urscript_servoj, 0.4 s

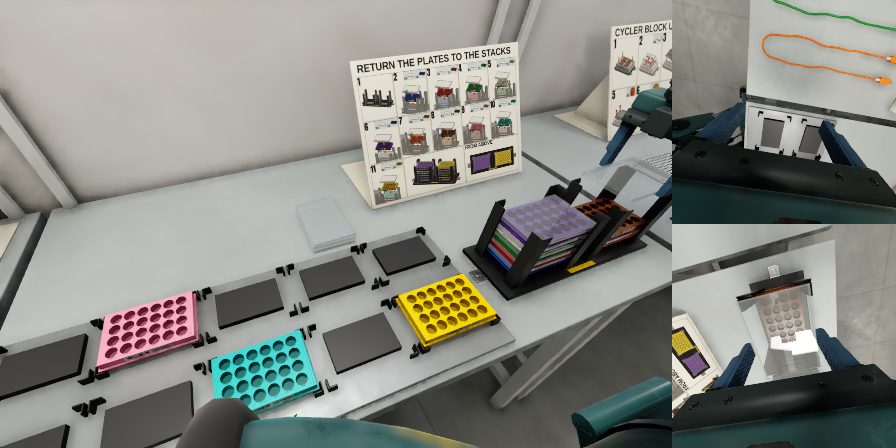R joints 87 84 -72 68 -96 103 -110, 374 -639 147, 0 0 -100, -100 -6 0, 85. L joints 102 98 -83 122 -81 108 -64, 290 436 164, -2 1 -100, 100 0 -2, 104. Torso joints 368. Base. Head -18 43. Camera 108 -25 443, 70 -23 -68, -31 -95 0
servoj([1.5139, 1.4703, -1.2601, 1.1911, -1.6744, 1.8060, -1.9210]) # right
rq_move(58) # right
servoj([1.7742, 1.7116, -1.4442, 2.1339, -1.4189, 1.8821, -1.1241]) # left
rq_move(14) # left
set_torso([0.368])
set_base([0.000, 0.000, 0.0000])
set_head([-0.3139, 0.7495])

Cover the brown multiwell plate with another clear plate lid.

servoj([1.4510, 1.4880, -1.2878, 1.2062, -1.6322, 1.7218, -1.9070]) # right
rq_move(80) # right
